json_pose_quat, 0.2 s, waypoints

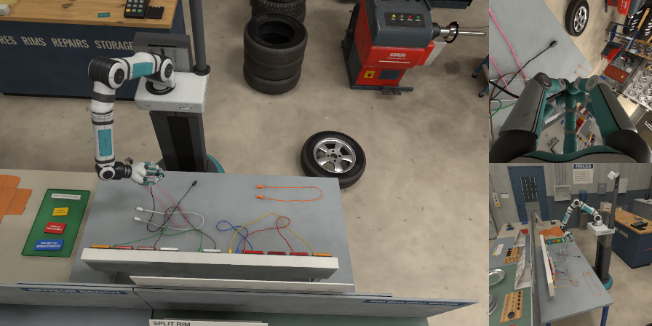R 457 34 1068, -31 74 -60, 35 67 65, 7, tips 0 -16 144, 7 -5 140, 6 7 140, -5 7 140, -16 2 143. Base. Camera 1230 409 2393, -55 1 -84, -4 100 4
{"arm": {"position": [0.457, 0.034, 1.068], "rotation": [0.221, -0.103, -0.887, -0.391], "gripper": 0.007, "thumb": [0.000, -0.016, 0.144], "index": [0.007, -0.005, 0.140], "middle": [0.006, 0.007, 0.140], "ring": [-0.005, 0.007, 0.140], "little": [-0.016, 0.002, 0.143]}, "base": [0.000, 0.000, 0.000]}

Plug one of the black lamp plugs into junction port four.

{"arm": {"position": [0.473, 0.023, 1.096], "rotation": [0.195, -0.171, -0.870, -0.420], "gripper": 0.000, "thumb": [0.000, -0.001, 0.135], "index": [-0.004, 0.002, 0.131], "middle": [-0.002, -0.002, 0.132], "ring": [0.003, -0.004, 0.131], "little": [0.004, -0.002, 0.132]}}
